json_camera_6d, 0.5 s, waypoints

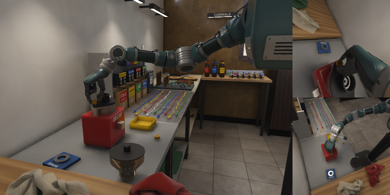R -221 11 896, -1 97 24, -93 8 -35, 9, tips 15 30 124, 15 63 126, 7 45 62, -10 42 56, -22 41 51. Base. Camera 1167, -1 -97 -25
{"arm": {"position": [-0.221, 0.011, 0.896], "rotation": [0.362, 0.229, -0.904, -0.932, 0.082, -0.353], "gripper": 0.009, "thumb": [0.015, 0.030, 0.124], "index": [0.015, 0.063, 0.126], "middle": [0.007, 0.045, 0.062], "ring": [-0.010, 0.042, 0.056], "little": [-0.022, 0.041, 0.051]}, "base": [0.000, 0.000, 0.000]}

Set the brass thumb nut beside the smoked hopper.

{"arm": {"position": [-0.215, -0.004, 0.888], "rotation": [0.346, 0.229, -0.910, -0.938, 0.079, -0.337], "gripper": 0.000, "thumb": [0.016, 0.045, 0.120], "index": [0.017, 0.050, 0.120], "middle": [0.007, 0.044, 0.063], "ring": [-0.010, 0.042, 0.057], "little": [-0.021, 0.041, 0.051]}, "base": [0.000, 0.000, 0.000]}
